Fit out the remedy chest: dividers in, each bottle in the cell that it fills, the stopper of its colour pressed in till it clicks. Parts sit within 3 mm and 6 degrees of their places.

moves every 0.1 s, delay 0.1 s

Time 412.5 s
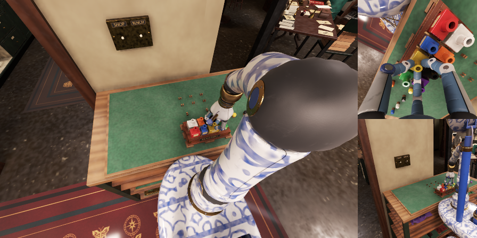C555 R542638339494600499469499595017t500484647i516509646m487507647e531529274 E485555

Rm495503500
Ri501501500
hold
R500495500i499500500
R500485500
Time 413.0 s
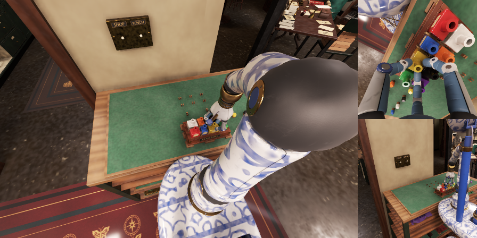C555 R542637339494600499469499595026t500479647i518511646m482511647e531529274 E485555

R510481502
R528483505
R544490509
R553497511500501498500
R558501512500502497500
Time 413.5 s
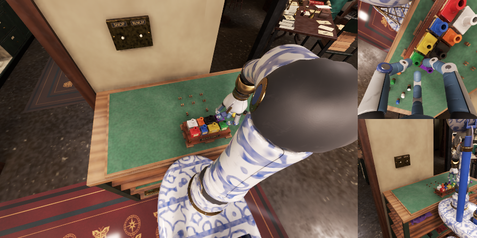C555 R556629342494600499470499595026t500479647i518511646m482511647e532529274 E485555

R560503511500502497500
R558507511501502497500
R555511511501502497500
R548515509500501497500
R539518507500501497500
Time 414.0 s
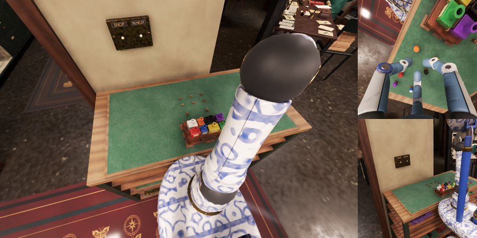C555 R587632347497600499473500596026t500479647i518511646m482511647e535533295 E485555

R529522506
R521527505
R514528503
R506526501
R502519500
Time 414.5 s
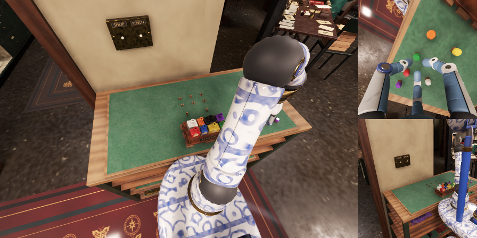C555 R600644350499600499474500596026t500479647i518511646m482511647e542540310 E485555

R500509500
R500503500500500499500
hold
hold
hold
R499508499t500497500i503501500m497501500e498501503
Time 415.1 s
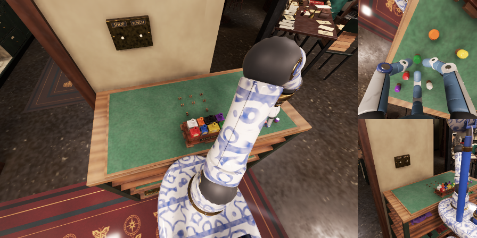C555 R600648350500600499473500596026t500479647i518511646m482511647e544541312 E485555

R498514498e499503506
R499516499
R500515499
R500510500
hold
